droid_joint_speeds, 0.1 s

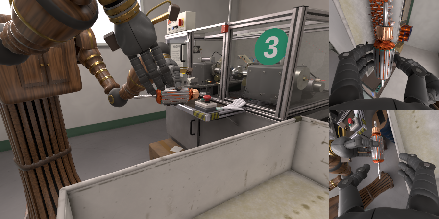R joints 80 -10 34 37 -105 68, 741 13 1149, -3 60 -80, 69 -57 -45, 67, tips 0 -43 145, 23 42 147, 0 42 147, -23 42 147. L joints 37 1 96 34 -83 153, 735 111 1082, 65 -55 -52, 41 -32 85, 42, tips 0 29 144, 23 -31 147, 0 -30 147, -23 -29 147. Torso joints 749. Camera 1012 -331 1198, -56 77 -30, 81 58 -3

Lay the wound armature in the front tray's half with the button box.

[0.03, 0.02, -0.01, 0.02, -0.03, 0.00, 0.46, 0.000, 0.000, 0.000, 0.000, 0.000, 0.000, 0.000, 0.000, 0.000, 0.000, 0.000, 0.000, 0.09, 0.55, 0.00, 0.40, -0.44, -0.12, 0.79, 0.000, 0.000, 0.000, 0.000, 0.000, 0.000, 0.000, 0.000, 0.000, 0.000, 0.000, 0.000, 0.000]
